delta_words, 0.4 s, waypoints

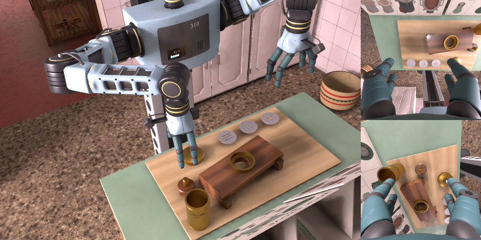R -50 671 643, 0 100 0, -27 0 96, 103, tips 19 -59 132, 19 60 132, -19 60 132, -19 -60 132. L 263 551 789, 0 100 0, -89 0 -46, 103, tips 19 59 132, 19 -60 132, -19 -60 132, -19 60 132. Base. Camera 882, -5 66 75, 100 8 0

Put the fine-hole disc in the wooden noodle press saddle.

R right 1 down 96 tipaway 0 close 33t500517500i500482500m500482500r500518500 L left 38 down 102 away 53 tipaway 0 close 33t500483500i500517500m500517500r500483500 B500500500
